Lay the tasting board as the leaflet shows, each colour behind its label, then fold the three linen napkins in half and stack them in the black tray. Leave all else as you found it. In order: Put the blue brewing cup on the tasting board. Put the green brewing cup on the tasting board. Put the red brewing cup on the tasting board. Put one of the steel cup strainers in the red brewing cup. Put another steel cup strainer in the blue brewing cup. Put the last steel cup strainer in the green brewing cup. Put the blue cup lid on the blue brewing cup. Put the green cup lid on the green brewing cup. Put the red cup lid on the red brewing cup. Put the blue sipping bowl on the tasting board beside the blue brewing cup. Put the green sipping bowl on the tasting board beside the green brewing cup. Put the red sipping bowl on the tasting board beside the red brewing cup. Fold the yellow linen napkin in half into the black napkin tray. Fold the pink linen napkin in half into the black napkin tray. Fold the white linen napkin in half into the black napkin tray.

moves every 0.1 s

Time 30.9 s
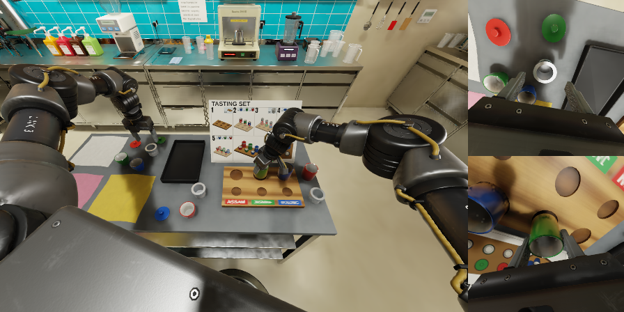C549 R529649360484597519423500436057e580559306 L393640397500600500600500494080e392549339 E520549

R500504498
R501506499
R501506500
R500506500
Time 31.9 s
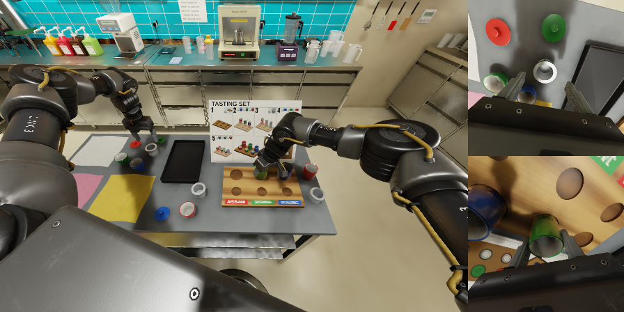C549 R529652360484597519423500437057e580561306 L393640397500600500600500494080e392549339 E520549

hold
hold
hold
hold
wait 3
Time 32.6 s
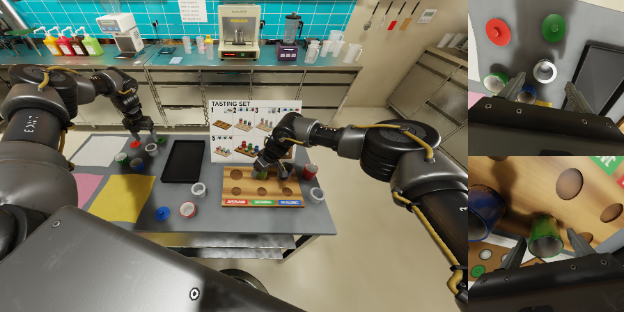C549 R529652360484597519423500437080e580561306 L393640397500600500600500494080e392549339 E520549

R501493500
R501485500
R500478500
R500473500
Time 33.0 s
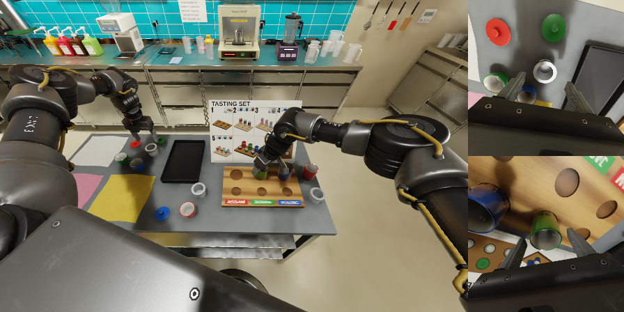C549 R529646360484597520423500437080e581557306 L393640397500600500600500494080e392549339 E520549

R503469500
R507468500e508477498
R520476500501505501500e519481495
R534488501503510502500
